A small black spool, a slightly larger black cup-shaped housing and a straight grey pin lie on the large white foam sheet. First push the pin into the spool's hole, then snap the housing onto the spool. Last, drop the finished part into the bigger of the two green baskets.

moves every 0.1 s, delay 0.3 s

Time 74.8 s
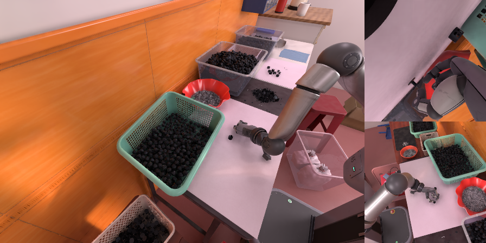C546 R571632373538535586407517534006t514526590i515554592m506537557r492534550e607547354

Rm500500501
Rm500500501
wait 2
R501498499
R501496498
R502492497
R502487496498500501500
R502486497494501503500
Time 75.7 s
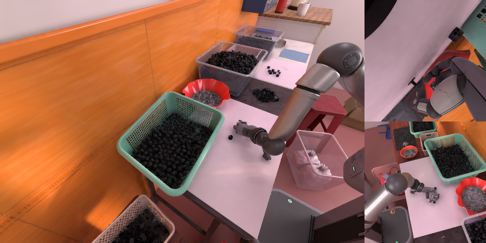C546 R571632373538535586407517534006t514526590i515553592m505536562r492534555e607547354

R501487499490501505500
R501491501486501507500
R500495501483501508500
R501497501482502509500
R501498501481502509500
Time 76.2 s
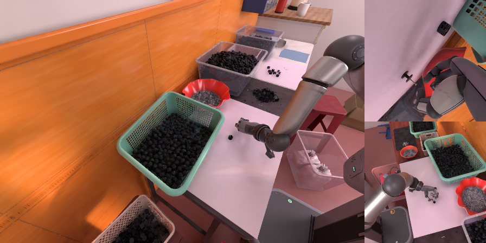C546 R572628372537540584407516533006t514526590i515553592m505536562r492534555e611543356

R501498501481502509500
R501499501481502509500
R501498502481502510500
R501499502481502510500
R501499502481502510500
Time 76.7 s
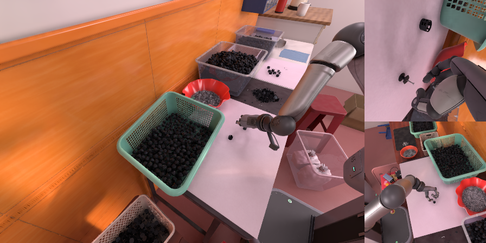C546 R572627372531568567406512532006t514526590i515553592m505536562r492534555e622539368

R501499502481502509500
R501499502481502509500
R501499502481502509500
R501499501481501509500e531515527
R501499501481501510500
